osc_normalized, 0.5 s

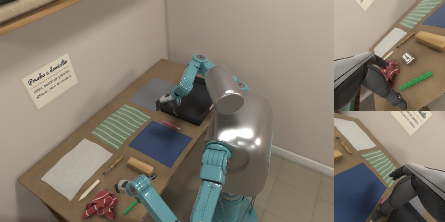R 439 -105 1032, 0 0 -100, 100 -6 0, 96, tips 15 -12 123, 21 106 124, 4 106 125. L 428 396 942, 0 0 -100, -99 17 0, 96, tips 15 12 123, 21 -106 124, 4 -106 125. Base. Camera -10 852 2006, 31 -67 -68, -92 -38 -6

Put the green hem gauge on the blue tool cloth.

[-0.133, -0.448, -0.042, -0.003, -0.007, -0.052, -1.00, 0.000, 0.000, 0.000, 0.000, 0.000, 0.000, 0.000, 0.000, 0.000, 0.095, -0.117, -0.139, 0.004, 0.009, -0.148, -1.00, 0.000, 0.000, 0.000, 0.000, 0.000, 0.000, 0.000, 0.000, 0.000, 0.000, 0.000, 0.000]
